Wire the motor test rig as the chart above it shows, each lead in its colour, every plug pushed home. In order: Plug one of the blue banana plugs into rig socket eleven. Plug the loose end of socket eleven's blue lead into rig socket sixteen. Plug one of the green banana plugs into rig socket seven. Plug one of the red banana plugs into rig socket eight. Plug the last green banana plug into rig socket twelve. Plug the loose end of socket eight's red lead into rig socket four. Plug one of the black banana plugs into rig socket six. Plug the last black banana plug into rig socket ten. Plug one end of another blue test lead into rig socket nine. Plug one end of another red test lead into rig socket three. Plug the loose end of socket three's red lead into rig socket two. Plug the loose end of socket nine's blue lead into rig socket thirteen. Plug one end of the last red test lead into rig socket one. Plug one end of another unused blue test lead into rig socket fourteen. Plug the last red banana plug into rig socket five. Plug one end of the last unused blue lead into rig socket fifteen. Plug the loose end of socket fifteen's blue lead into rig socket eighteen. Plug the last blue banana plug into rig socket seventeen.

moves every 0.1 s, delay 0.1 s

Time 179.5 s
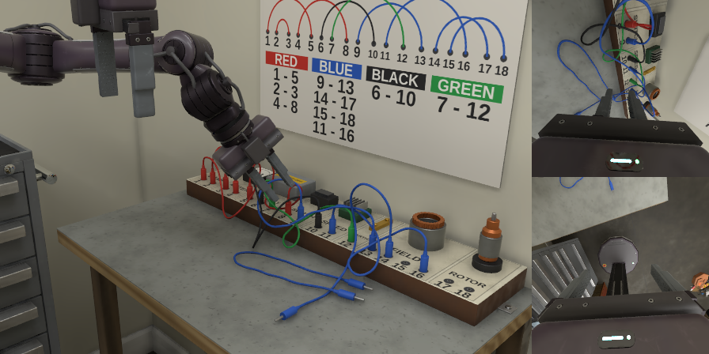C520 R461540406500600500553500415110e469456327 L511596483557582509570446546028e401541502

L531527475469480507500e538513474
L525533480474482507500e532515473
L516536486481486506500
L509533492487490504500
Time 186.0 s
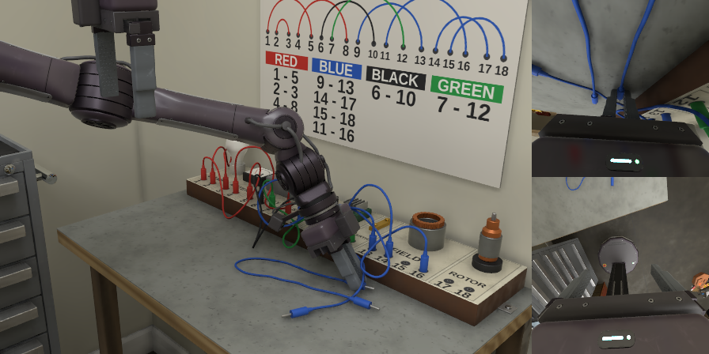C520 R462540406500600500553500415110e469456327 L540629463547585475548499588012e437549468

L474498512
L475496511
L481486509500501500500
L486475506502503499500
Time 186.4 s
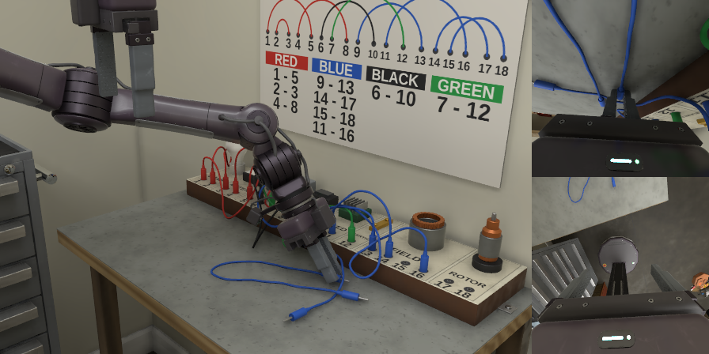C520 R461540406500600500553500415110e469456327 L530628468547585475548499588012e425554480

L496460504508509494500
L503450502516517490500
L508443501523524488500
L511442500529529486500e501468513
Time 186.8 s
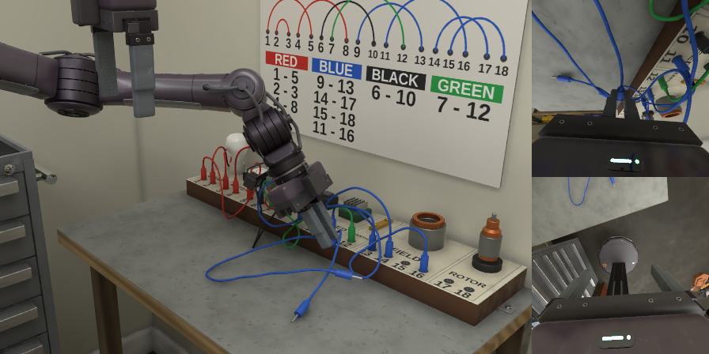C520 R461540406500600500553500415110e469456327 L529610470551584480562479575012e419550489

L513451498533531486500
L514462497534531486500
L514475496536531488500
L514485496537530489500
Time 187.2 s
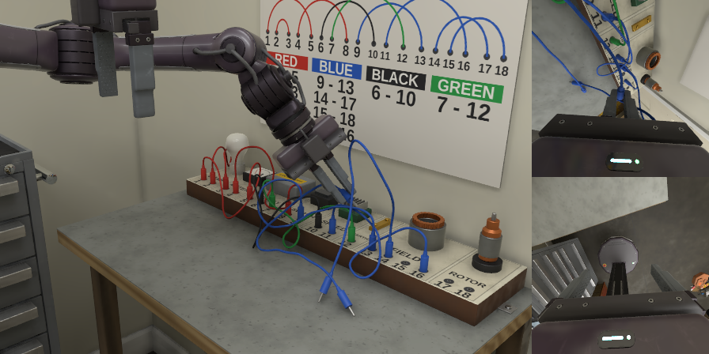C520 R461540406500600500553500415110e469456327 L535591469563578495577439520012e419537493

L516492494539529491500
L516497494540528492500
L515499493541527494500
L515500493541526496500e516481488
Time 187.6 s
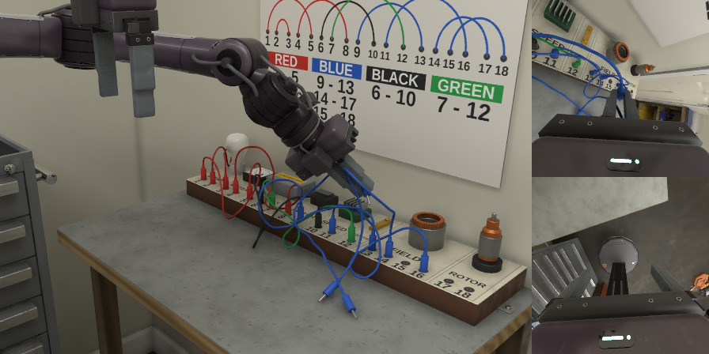C520 R462540406500600500553500415110e469456327 L542588467573568509562440450012e422531492

L516505494541524497500
L516513495540521498500
L516527497532515499500
L515538499522510499500
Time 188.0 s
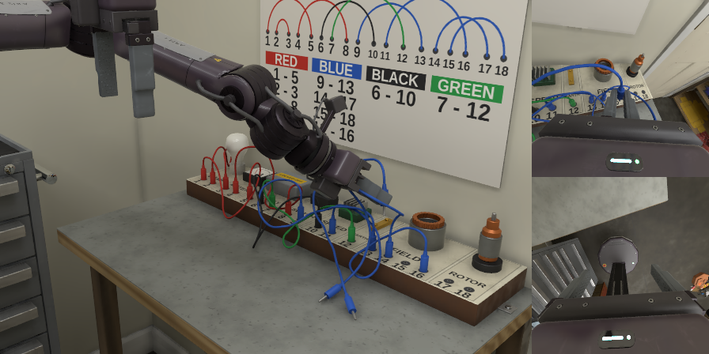C520 R461540406500600500553500415110e469456327 L550593465580556521536483408011e430524486

L512542501513506499500
L510539501506503500500
L509528502502501500500
L509516503
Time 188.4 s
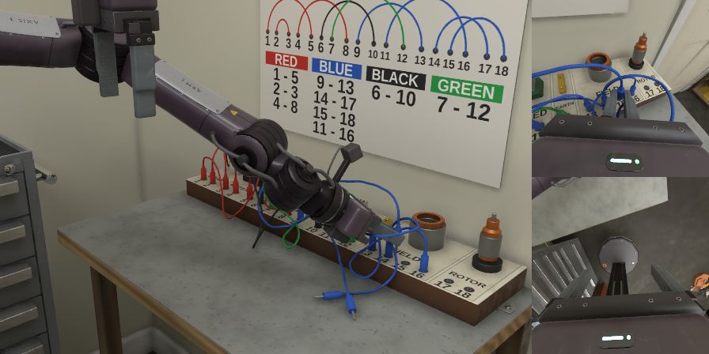C520 R462540406500600500553500415110e469456327 L556610465582552524528500404011e437532476

L507506503500500500500
L504502501
hold
L499499500
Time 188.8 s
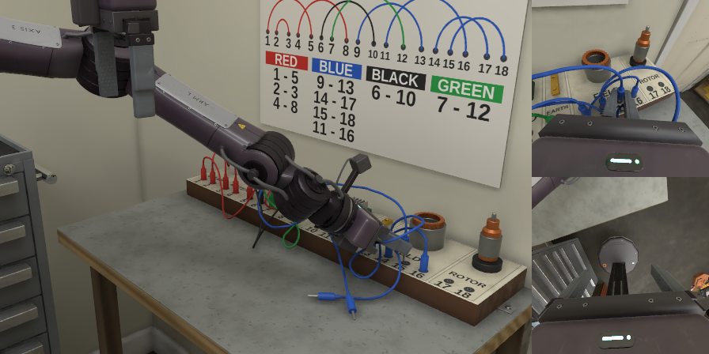C520 R462540406500600500553500415110e469456327 L559613466582552524528500404011e439537471

hold
hold
hold
L500499501
L501500501
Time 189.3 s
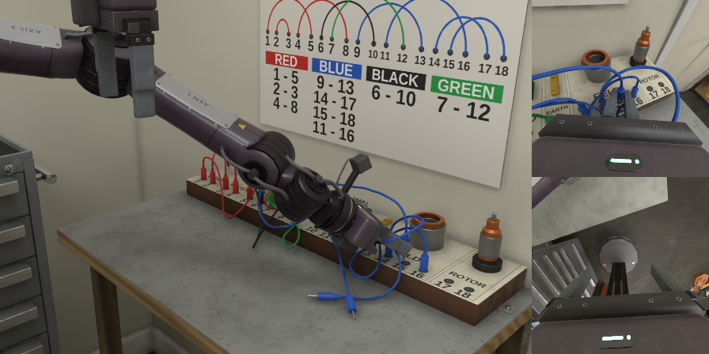C520 R462540406500600500553500415110e469456327 L559613466582552524528500404011e439537471

L502503501
L502505501
L500507500
L498508499
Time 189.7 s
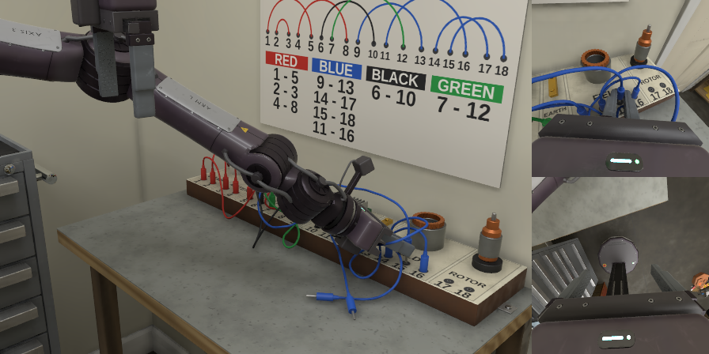C520 R462540406500600500553500415110e469456327 L561614467582552524528500404011e440538469

L498508499500500500500
L498508500
hold
hold
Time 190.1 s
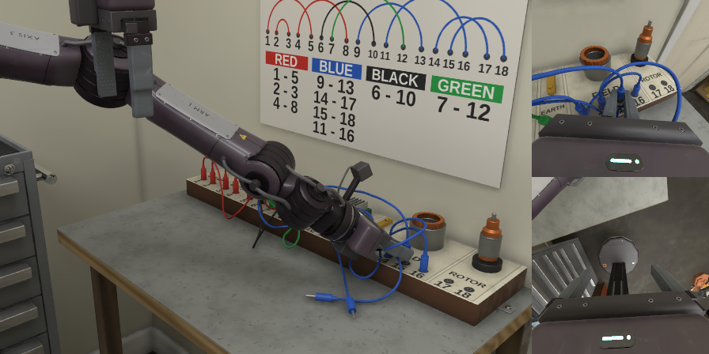C520 R461540406500600500553500415110e469456327 L560616467583551524528500404011e440540468

L499504500
L499507500
L499510500
L499512500
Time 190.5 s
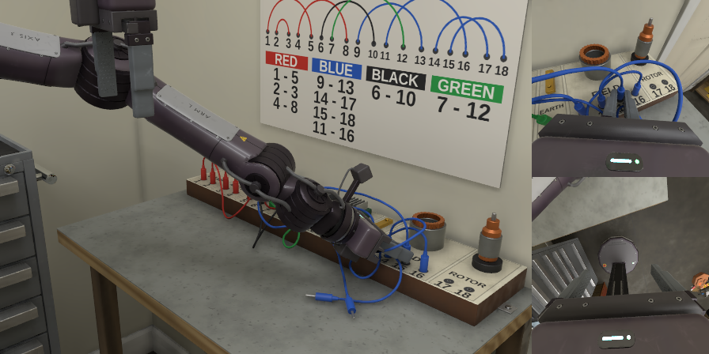C520 R461540406500600500553500415110e469456327 L560617467583551524528500404011e440541468

L499515500
L499516500
L499515500
hold
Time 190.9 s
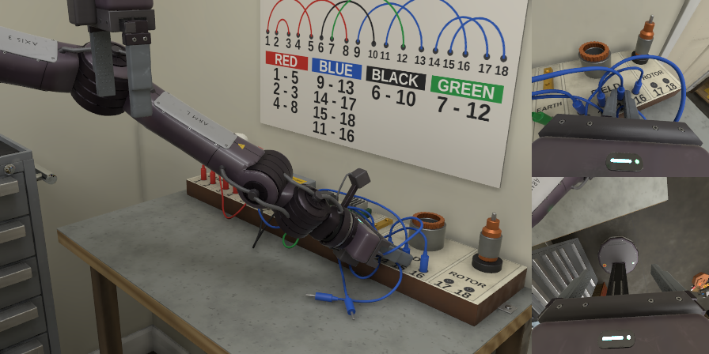C520 R461539405500600500553500415110e469456327 L560618467583549525528500404011e440543466

hold
L499506500500500501500
L499500500500500500510
L499499500
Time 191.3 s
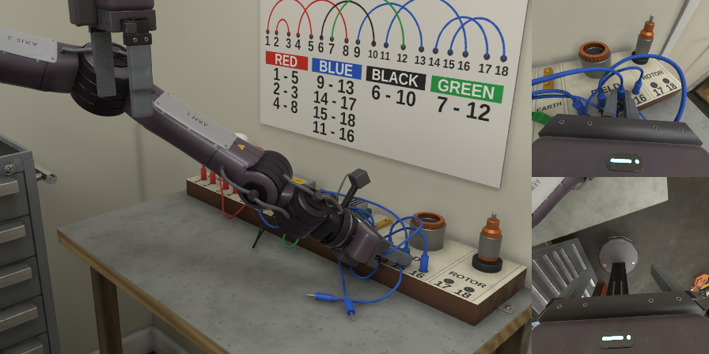C520 R461540406500600500553500415110e469456327 L560618467584549525528500404011e440543467

hold
hold
hold
hold
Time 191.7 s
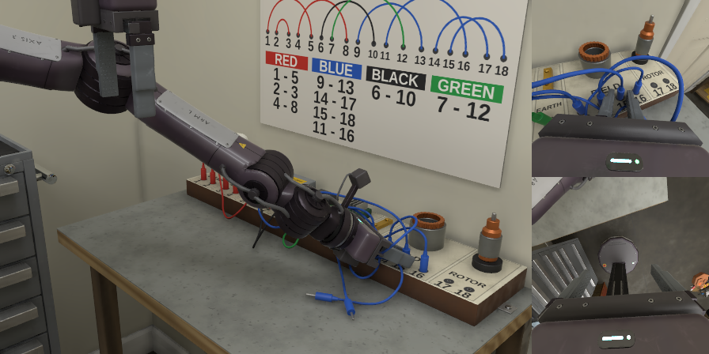C520 R462540406500600500553500415110e469456327 L560618467583549525528500404021e440542468

hold
hold
hold
hold
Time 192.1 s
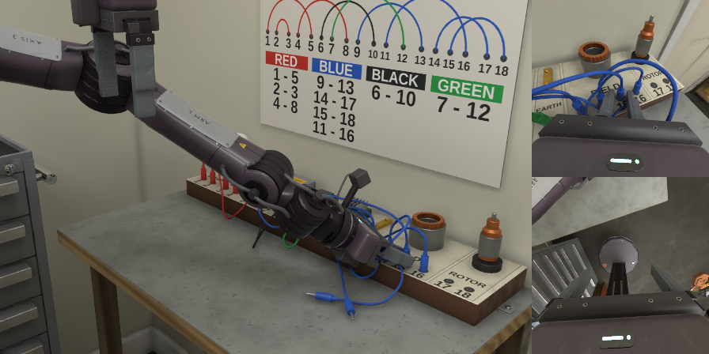C520 R462540406500600500553500415110e469456327 L561618467583549525528500404021e440542468

L498499501
hold
hold
L498499500
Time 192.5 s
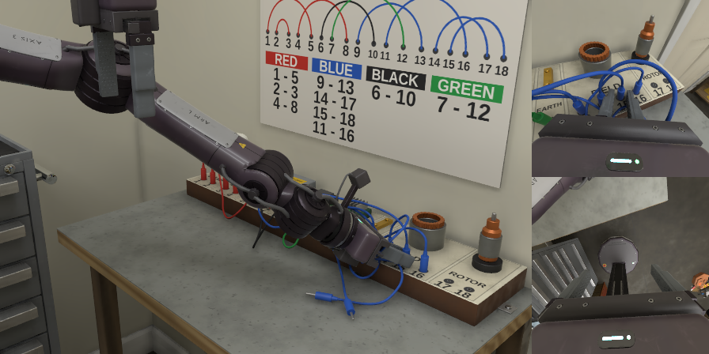C520 R462540406500600500553500415110e469456327 L560618467583549525528500404021e440542468

hold
hold
L495498499
L489496497
L480490494e494485517
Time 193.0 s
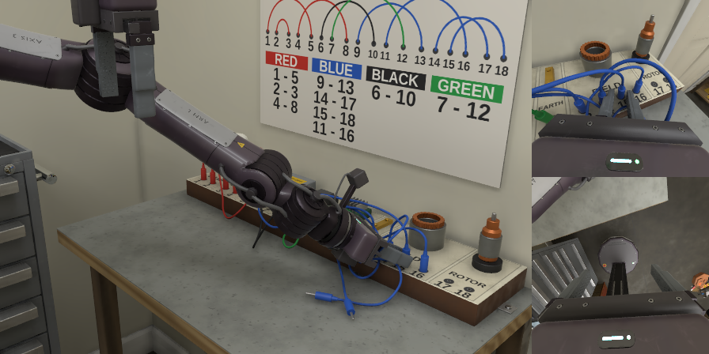C520 R462540406500600500553500415110e469456327 L559618467583549525529500404021e439541469

L471484491
L463478490
L459473490
L458469493500501502500
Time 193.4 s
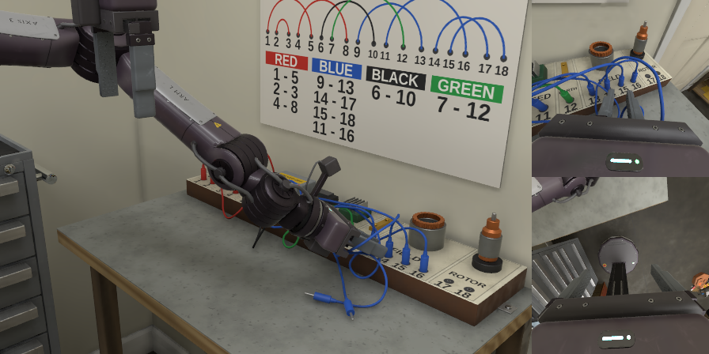C520 R462540406500600500553500415110e469456327 L546611463583549525529500404021e434533480

L458467497500502504503
L458467504501502505500
L459469510501503506500e470472524
L461472515501503506500e467476522
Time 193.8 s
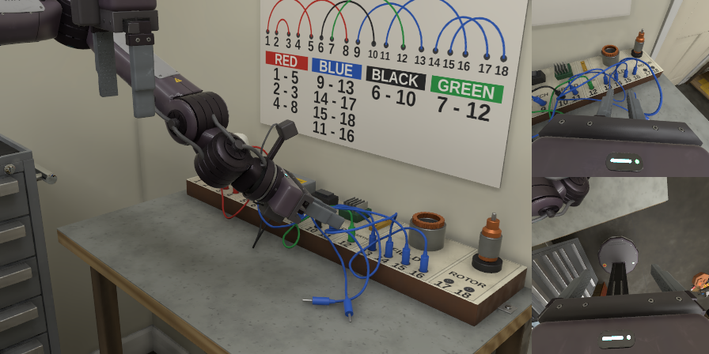C520 R462540406500600500553500415110e469456327 L527597463581554523526502403024e422521493

L462476518501503507500e464481520
L463480520500503507500e463482517
L464482522500503506500
L465484523501502506500
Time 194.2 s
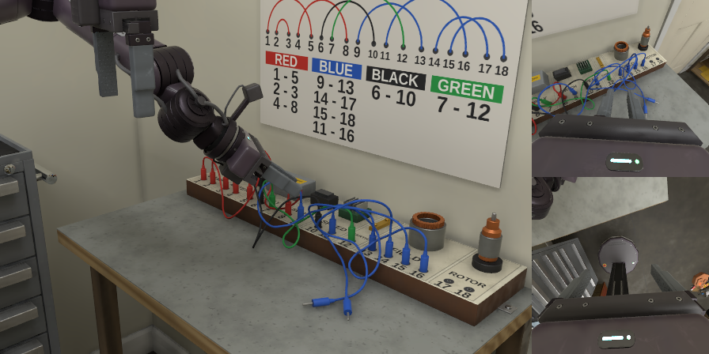C520 R461540406500600500553500415110e469456327 L511587471577561520521505402024e406511502

L466484522501502506500
L466484522500503506500
L466484523500503506500
L466484522500503505500
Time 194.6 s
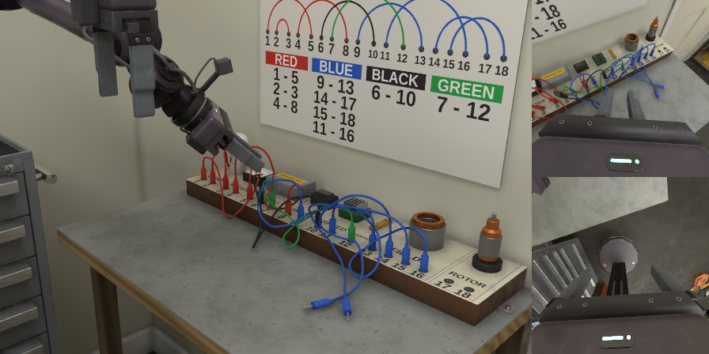C520 R461540406500600500553500415110e469456327 L496580482572567517516508402024e387507507

L466484522500503505500e458500501
L467484522501503506500e462499498
L467484521501503506500
L467484521500503506500
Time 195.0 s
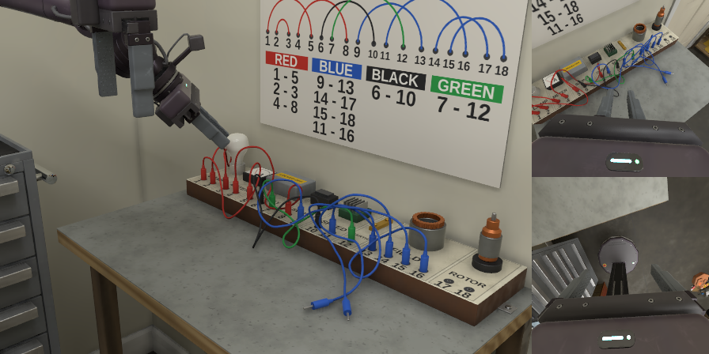C520 R461540406500600500553500415110e469456327 L481574492567573514511509401024e368507508

L466484522500504506500
L466484522500504505500
L467485522500503505500
L469485520500503505500
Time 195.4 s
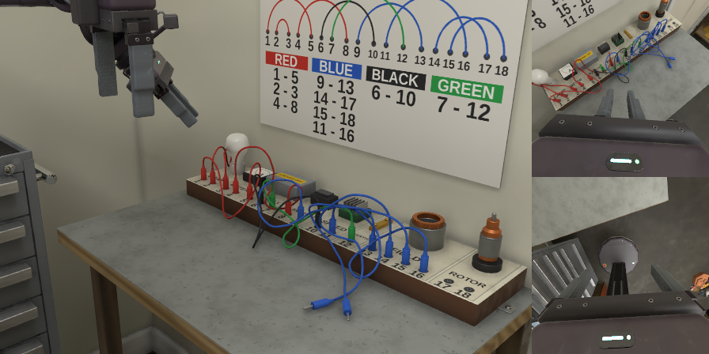C520 R461540406500600500553500415110e469457327 L466567502562578510505509401024e351513505

L472487517500502505500
L480490513500502504500
L488493508
L495496503
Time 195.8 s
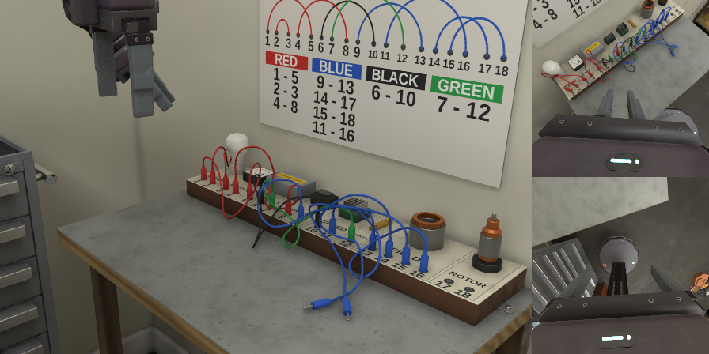C520 R461540406500600500553500415110e469457327 L456562509558581508500509400024e344518502

hold
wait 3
L500499498
L501499497
hold
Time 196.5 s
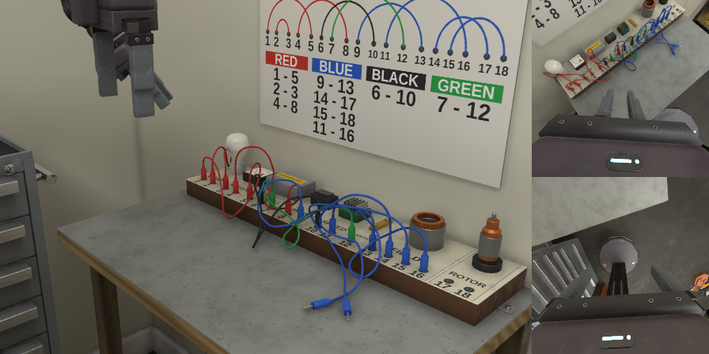C520 R461540406500600500553500415110e469457327 L455562510557582508500509400024e343518502

hold
hold
B501500504
B506501517
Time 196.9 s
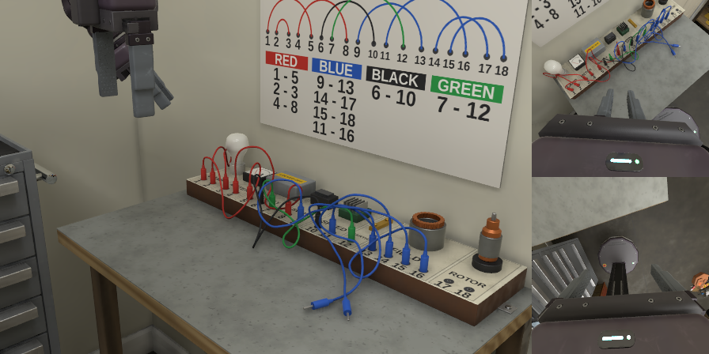C520 R461540406500600500553500415110e469457327 L455562509557582508500509400024e343518502

L500499499 B511502535
B516503549
B518504554
B517503550
